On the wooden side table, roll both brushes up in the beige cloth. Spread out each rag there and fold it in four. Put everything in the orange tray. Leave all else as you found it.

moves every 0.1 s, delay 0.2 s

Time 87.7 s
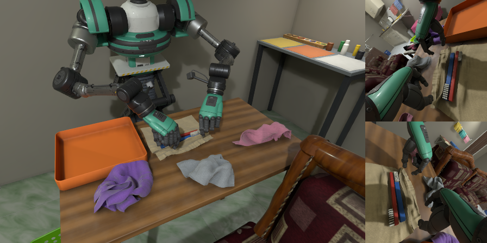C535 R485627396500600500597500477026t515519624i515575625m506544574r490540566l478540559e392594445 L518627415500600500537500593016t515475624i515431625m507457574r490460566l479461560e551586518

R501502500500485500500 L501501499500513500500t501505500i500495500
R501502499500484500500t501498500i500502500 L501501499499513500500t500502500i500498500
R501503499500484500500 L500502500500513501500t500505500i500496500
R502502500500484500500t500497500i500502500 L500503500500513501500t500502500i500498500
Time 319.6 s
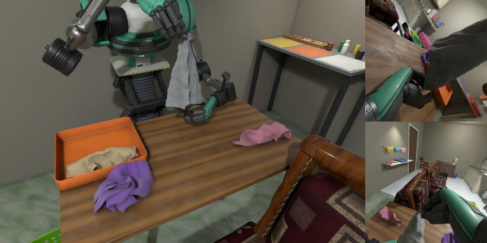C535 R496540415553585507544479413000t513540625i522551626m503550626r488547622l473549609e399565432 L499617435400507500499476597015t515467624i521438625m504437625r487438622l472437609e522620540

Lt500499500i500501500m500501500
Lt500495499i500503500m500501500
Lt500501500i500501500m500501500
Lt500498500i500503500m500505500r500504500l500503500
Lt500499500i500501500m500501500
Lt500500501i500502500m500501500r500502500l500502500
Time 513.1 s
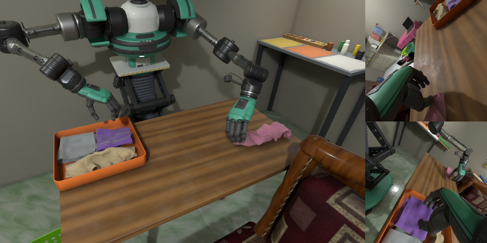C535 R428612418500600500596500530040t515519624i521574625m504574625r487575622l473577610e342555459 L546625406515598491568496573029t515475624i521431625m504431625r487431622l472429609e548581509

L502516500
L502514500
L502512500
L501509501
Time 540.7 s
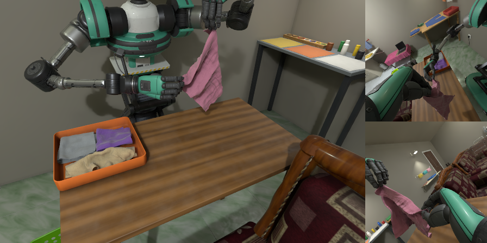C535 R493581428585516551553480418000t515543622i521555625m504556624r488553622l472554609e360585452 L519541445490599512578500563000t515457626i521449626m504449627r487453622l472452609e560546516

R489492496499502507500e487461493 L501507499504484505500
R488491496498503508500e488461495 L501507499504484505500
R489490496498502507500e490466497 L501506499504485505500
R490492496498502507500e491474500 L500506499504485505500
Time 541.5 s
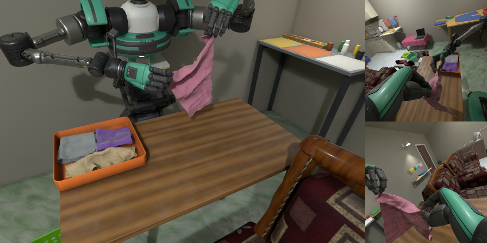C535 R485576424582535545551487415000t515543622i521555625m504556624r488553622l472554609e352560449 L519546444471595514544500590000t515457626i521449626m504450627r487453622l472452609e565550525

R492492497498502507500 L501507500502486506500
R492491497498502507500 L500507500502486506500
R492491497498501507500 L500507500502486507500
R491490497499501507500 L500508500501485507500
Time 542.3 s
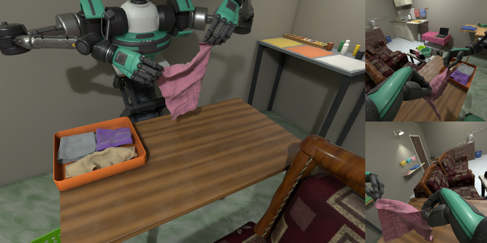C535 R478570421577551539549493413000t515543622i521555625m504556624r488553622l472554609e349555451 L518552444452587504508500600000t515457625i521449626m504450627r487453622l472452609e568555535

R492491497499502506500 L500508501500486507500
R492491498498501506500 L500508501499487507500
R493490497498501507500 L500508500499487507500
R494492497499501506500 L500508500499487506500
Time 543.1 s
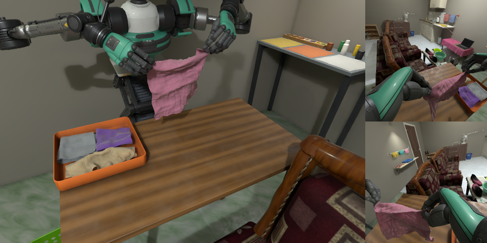C535 R472564419567566534546498411000t515543622i521556625m504556624r488553622l472554609e348551452 L518559443438576479468500595000t515457625i521449626m504450627r487453622l472452609e571558549

R496495499499500504500 L500505500499492504500e501497510
R497495498499500503500 L500503500499494503500e501498508
L499502501499497502500
hold
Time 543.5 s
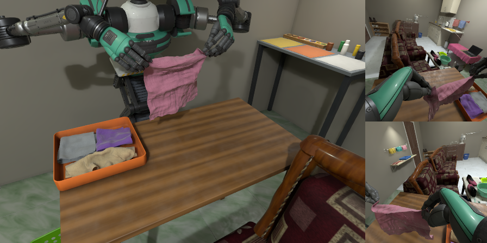C535 R469561418564570532546499411000t515543622i521556625m504556624r488553622l472554609e349550451 L518561443437571470457499590000t515457625i521449626m504450627r487453622l472452609e571558553

hold
hold
hold
hold
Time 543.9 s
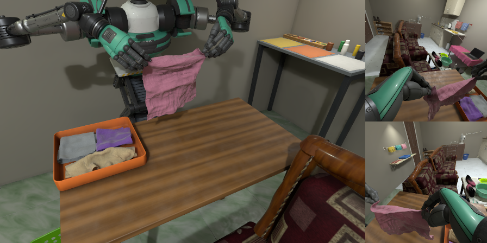C535 R469561418563571532546499411000t515543622i521556625m504556624r488553622l472554609e349550451 L518561443436570468455500589000t515457625i521449626m504450627r487453622l472452609e571558554

hold
R497506506503500502500 L498506506503500501500
R494512512506500505500 L495513512507499502500
R493518515508501506500 L494520516509499502500
R493520515508500507500 L494522516510500502500
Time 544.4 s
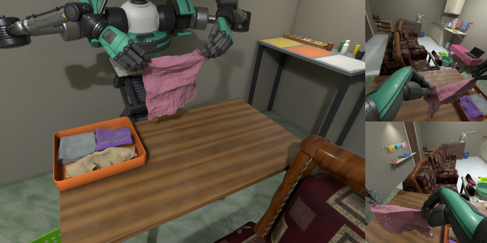C535 R468563420561571535546504411000t515543622i521556625m504556624r488553622l472554609e348550452 L517564445436571471455495589000t515456625i521449626m504450627r487453622l472452609e571558555

R493523513509500507500 L495525515510501503500
R494524511508500507500 L496526513510501503500
R496525508507500506500 L497526510509500502500
R498523505505499505500 L498525506507500500500
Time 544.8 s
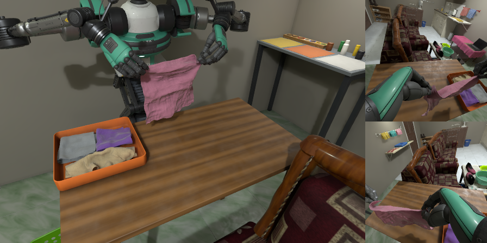C535 R465572426555572543544519412000t515543622i521556625m504556624r488553622l472554609e348551452 L515573451433572481456482588000t515456625i521449626m504450627r487453622l472452609e571559557

R501522499503499504500 L500523500505501500500
R503521494502500503500 L502523495504501500500
R506520488501500502500e510501492 L506522489503500500500
R508520484501500502500 L508522485502500499500
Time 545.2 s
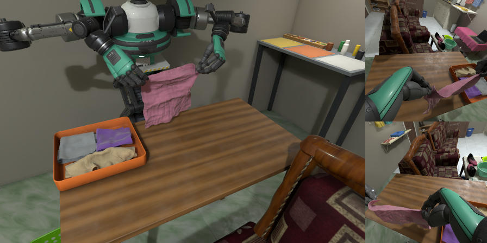C535 R465582426550572547543526414000t515543622i521556625m504556624r488553622l472554609e349553451 L514583452432572487456474586000t515456625i521449626m504450627r487453622l472452609e571561557

R510519481500499502500 L509521483502500499500
R510521481500499502500 L509522483
R510520481499500502500 L509521483501500498500
R509520481499500502500 L508520483501501497500
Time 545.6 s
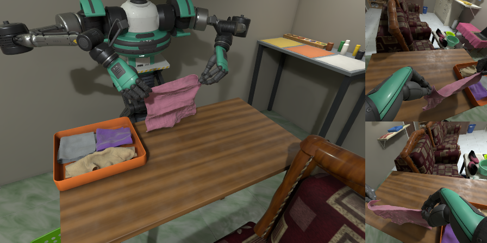C535 R469590419548573548544528415000t515543622i521556625m504556624r488553622l472554609e354554447 L518592446433573490456472585000t515456625i521449626m504450627r487453622l472452609e570565551

R509519481499500502500 L508518483501501497500
R510519481498499502500 L509519483501501498500
R511519481498499503500 L509518483501500497500
R510519481498499503500e518503490 L509519482501500497500
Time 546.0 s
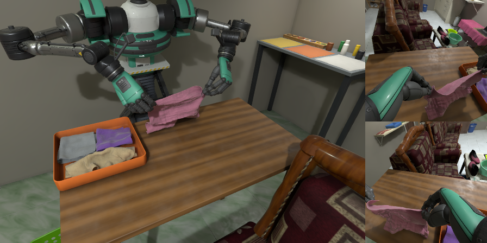C535 R472597413546575548543528415000t515543622i521556625m504556624r488553622l472554609e359556443 L521600440435576492457472586000t515456625i521449626m504450627r487453622l472452609e569567547

R510518481498500503500e518502490 L509518482501501497500
R510518481498500503500 L509518482501501497500e496504483
R510519481498499503500 L509517482501501496500
R509518482498499503500 L509516482501501496500
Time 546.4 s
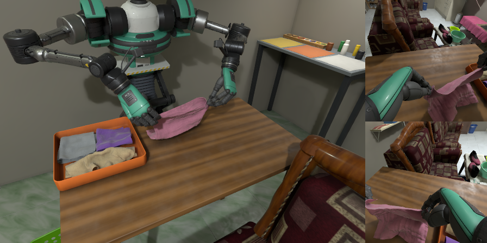C535 R477606404541578547543528414000t515543622i521556625m504556624r488553622l472554609e368559438 L525609432438578494457472586000t515456625i521449626m504450627r487453622l472452609e567571538

R509519483497499504500 L508517483502501496500
R509518483497499504500 L508517483502501496500
R509518482497499504500 L509516482501501495500
R509518482497499504500 L509517482501501495500
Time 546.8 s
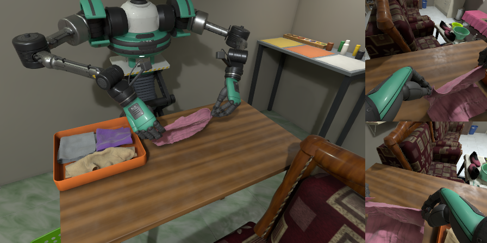C535 R481614396536582545544528415000t515543622i521556625m504556624r488553622l472554609e376561435 L529615424442582497457472586000t515457625i521449626m504450627r487453622l472452609e564573531

R509518483496499504500 L509516482501501494500
R510518483496499504500 L509517482502501494500
R510518481495499505500 L509517481501501493500
R511519480495499505500 L509517480501501493500
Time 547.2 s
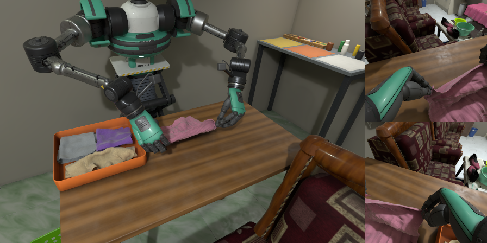C535 R484621390532585543544527414000t515543622i521556625m504556624r488553622l472554609e383563434 L532622418448585500456474586000t515457625i521449626m504450627r487453622l472452609e561574525

R510518481494499506500 L509516480501502492500
R510517483494498505500 L509515482501502492500
R508513486494498505500 L507512485500501493500
R506512489495499505500 L505510488500501493500
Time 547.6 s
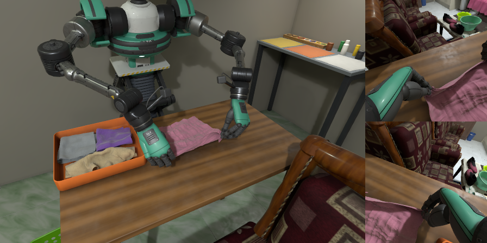C535 R488630381523590537544524413000t515543622i521556625m504556624r488553622l472554609e396566432 L536630409457590503456476587000t515457625i521449626m504450627r487453622l472452609e555575514

R505508492496500504500 L503507491501501494500
R503505494497500503500 L503505494501501496500
R502503497 L502502497500500498500
hold
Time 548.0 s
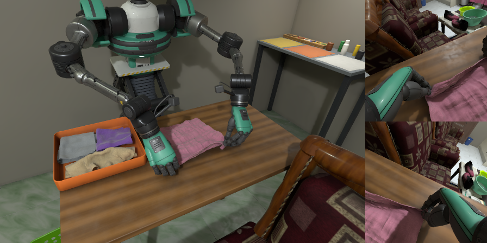C535 R490634378518593532544522413000t515543622i521556625m504556624r488553622l472554609e402567433 L538633405464593505456479587000t515457626i521449626m504450626r487453622l472452609e552576510

hold
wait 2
Lt501487496i499509497m500505498r500499500l500499500
Lt501495497i500503498m500500498r500495500l499495500
Lt500505499i500494501m500495499r500492500l500492500
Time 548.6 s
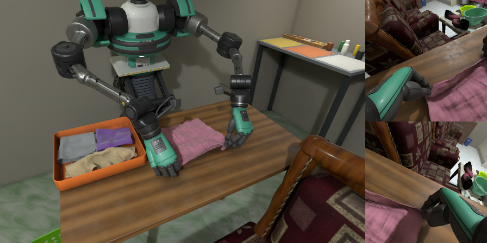C535 R490634377517593531544521413000t515543622i521556625m504556624r488553622l472554609e403567433 L539633405465594504455479587000t515457626i521449626m504450626r487453622l472451609e551576509

Lt500507499i500492500m500493499r500492500l501493500
Rm500499500 Lt499508499i500495500m500493500r500494500l501493500
R500499500 Li500499499
Lt500502500m500499500
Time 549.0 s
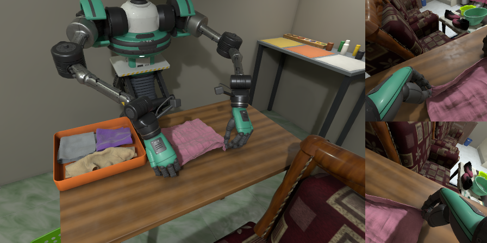C535 R490634377517593531544521413000t515543622i521556625m504556624r488553622l472554609e403567433 L539633405465594504455479587004t515462624i521442626m504444625r487444622l473443609e551576510

Rt501506498i500494498
Rr500499500 Lt500502501i500497500m500498500r500497500l500497500
Lt500502500
L500499500t500504500i500495500m500495500r500495500l500495500
hold
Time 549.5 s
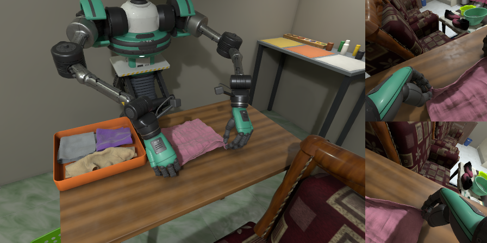C535 R490634377517593531544521413000t516543622i521556625m504555624r487552622l472554609e403567433 L539633405465594504455479587009t515465625i521442625m504441625r487441622l472439609e551576510

Rl500499500 L501499501t500504500i500496500m500496500r500496500l500496500
L501499501t500504500i500496500m500497500r500496500l500496500
L501497501500501499500t500504500i500496500m500496500r500496500l500496500e502495500
L502494502500501498500
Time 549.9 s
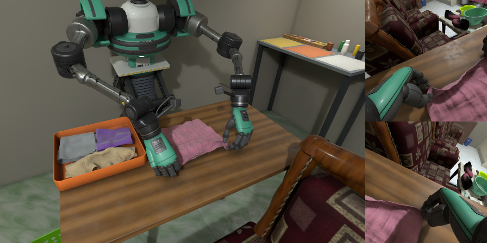C535 R490634377517593531544521413000t516543622i521556625m504555624r488552622l472554609e403567433 L539633405465594504455479587016t515469624i521438625m504437625r487437622l472435609e551575510

L504491502500501497500t500503500i500498500r500498500l500498500
L505489502499500496500m500499500
L503486501499500494500i500499500m500499500r500499500l500499500
L499484500499498492500r500499500l500499500
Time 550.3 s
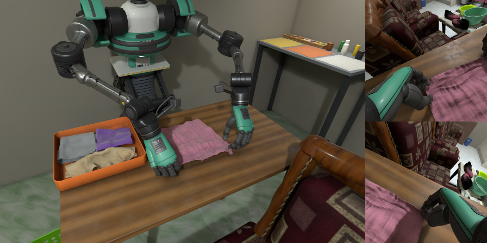C535 R490634377517593531544521413000t516543622i521556625m504555624r488552622l472553609e403567433 L540631406467594505456480588024t515472624i521434625m504433625r487433622l472431609e552574510

L496483498500496491500t500501500i500499500m500499500r500499500l500499500
L496484497500495491500
L496488497500496493500
hold
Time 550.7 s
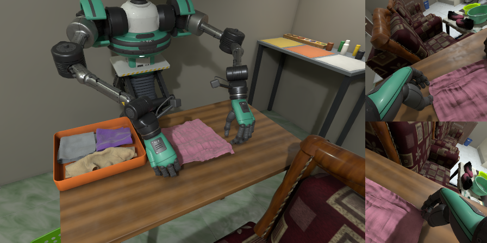C535 R490634377517593531544521413000t516543622i521556625m504555624r488552622l472553609e403567433 L540625405478598503451487586027t515474624i521432625m504432625r487432622l472430609e553570510

L499498500500499499500
hold
hold
L500500499501502499500t500502500i500498500m500498500r500497500l500497500
